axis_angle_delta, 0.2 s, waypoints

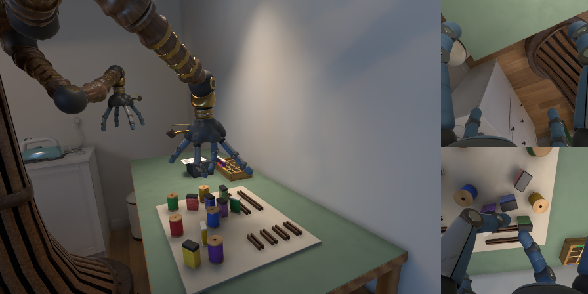R 419 -594 154, 6 7 -100, 93 36 8, 24, tips 0 -22 178, 146 0 158, 0 22 179, -146 0 158. L 447 139 253, 0 0 -100, 0 -100 0, 195, tips 0 110 179, 110 0 179, 0 -110 179, -110 0 179. Base. Camera -55 -1157 409, 67 70 -24, 71 -70 -5

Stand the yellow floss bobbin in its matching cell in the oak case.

right position: -2.3 -2.2 0.0; rotation: 0.16 0.04 -0.99 9.1; gripper: 2.4; index: 0.0 0.0 0.0; middle: 0.0 0.1 0.0; ring: 0.0 0.0 0.0
left position: 0.0 0.0 0.0; rotation: -0.05 -0.98 0.18 0.1
base: 0.0 0.0 0.0
